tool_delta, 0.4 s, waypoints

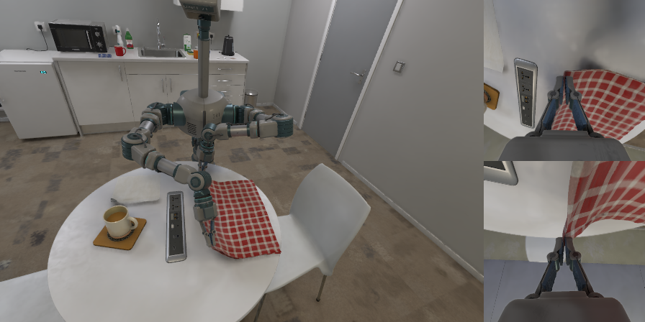R -41 710 499, 25 77 -58, 89 6 46, 2. L -130 712 897, -17 98 -4, 89 18 41, 2. Base. Camera 1562, 6 57 82, 100 -10 0

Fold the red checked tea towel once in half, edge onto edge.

R548455543507519518498 L507460571489499515498 B500500500
